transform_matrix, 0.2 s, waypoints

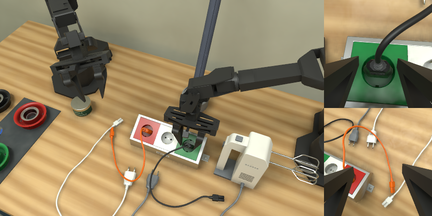R 281 -210 243, 32 39 -86, 45 -87 -22, 48. L 227 51 88, 17 5 -98, 1 -100 -5, 38. Camera 652 152 788, -58 -25 -78, -39 92 -1
right matrix: 0.832 0.450 0.325 0.281 0.317 -0.866 0.386 -0.210 0.455 -0.218 -0.863 0.243; gripper: 0.048
left matrix: 0.985 0.008 0.173 0.227 0.000 -0.999 0.048 0.051 0.173 -0.047 -0.984 0.088; gripper: 0.038

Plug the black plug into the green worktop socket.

right matrix: 0.833 0.447 0.325 0.281 0.319 -0.869 0.379 -0.209 0.452 -0.212 -0.867 0.243
left matrix: 0.984 0.002 0.176 0.228 -0.007 -0.999 0.047 0.051 0.176 -0.048 -0.983 0.111; gripper: 0.042
